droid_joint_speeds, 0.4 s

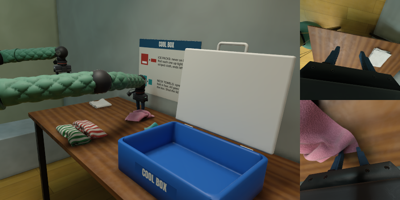R joints 96 29 -109 54 -78 76 -148, 1053 -308 25, 7 0 -100, 13 99 0, 39. L joints 100 45 -89 105 98 -96 -40, 760 190 191, 0 0 -100, 98 -17 0, 61. Torso joints 531. Camera -76 -1317 525, 74 61 -27, 64 -77 3

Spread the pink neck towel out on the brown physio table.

[-0.01, 0.00, 0.00, -0.01, 0.00, -0.01, 0.00, 0.64, 0.00, 0.00, 0.00, 0.00, 0.00, 0.00, 0.00, 0.45, 0.000]
